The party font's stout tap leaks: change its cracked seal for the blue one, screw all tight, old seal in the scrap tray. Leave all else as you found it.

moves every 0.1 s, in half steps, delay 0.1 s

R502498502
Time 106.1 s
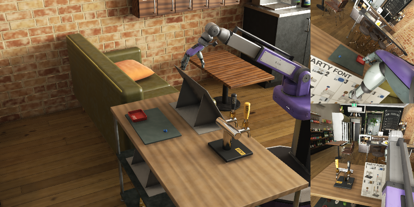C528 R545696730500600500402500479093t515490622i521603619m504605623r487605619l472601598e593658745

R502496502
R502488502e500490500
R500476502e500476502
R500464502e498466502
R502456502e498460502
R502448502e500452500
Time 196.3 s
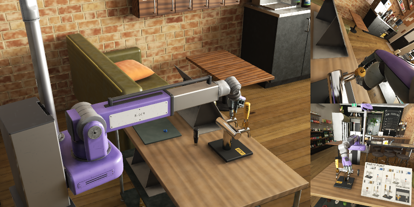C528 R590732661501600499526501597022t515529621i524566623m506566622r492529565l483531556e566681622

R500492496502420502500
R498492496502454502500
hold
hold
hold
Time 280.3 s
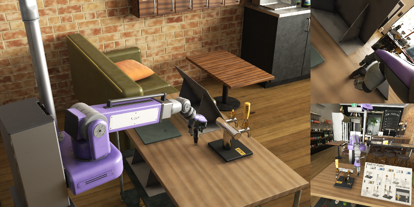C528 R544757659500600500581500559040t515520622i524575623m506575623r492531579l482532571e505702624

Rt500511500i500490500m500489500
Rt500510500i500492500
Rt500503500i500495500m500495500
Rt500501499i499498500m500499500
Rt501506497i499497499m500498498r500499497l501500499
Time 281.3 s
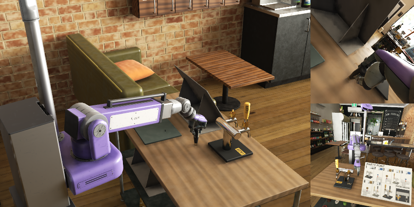C528 R544757659500600500581500559020t515529622i524565623m506564622r492530574l483531565e505702624

Rm500495499r500499496l501499496
Ri499494499m500496499r500499496l500499496
R498494498r500499496
R498472498500494500500r500499496
R500446498500486500500r500499496l501501499
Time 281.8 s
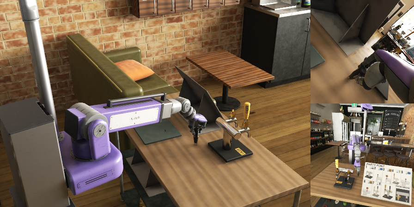C528 R543755659500600500580500560020t515529622i524565623m506564623r492528568l483530559e505700624

R504422498500476500500
R506410498502468502500
R512406500502464502500r500500497l500501499
R520408500500466500500
R530410500500466500500
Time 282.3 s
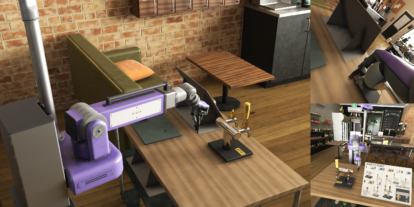C528 R545735659500600500563500577020t515529622i524565623m506564623r492528566l484531557e510686620

R540416500500464500500
R550422500502464500500
R560426500502464500500
R568434501500464502500
R574444501500466502500
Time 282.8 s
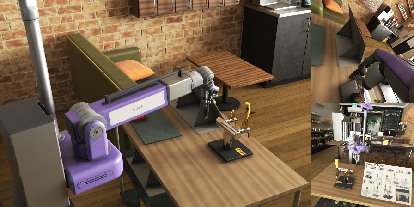C528 R560713660500600500532500595020t515529622i524565623m506564623r492528565l483531556e533665620

R580452501500466500500
R582456501500466500500
R586462501500464500500
R584466499502466500500
R572476499502472500500
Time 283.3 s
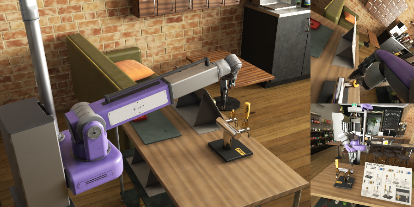C528 R582702661500600500500500600020t515529622i524565623m506564623r492528565l483531556e563656622

R556490500500478500500
R532500500500486500500
R514504500
hold
R498500498
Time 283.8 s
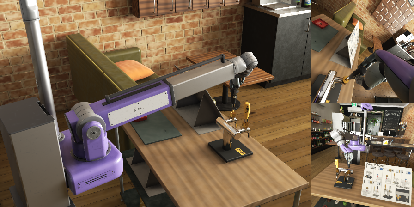C528 R590702661500600500489500599020t515529622i524565623m506564623r492528565l483531556e574655624

hold
hold
R500498498
R500504498
R498518500
R498520500
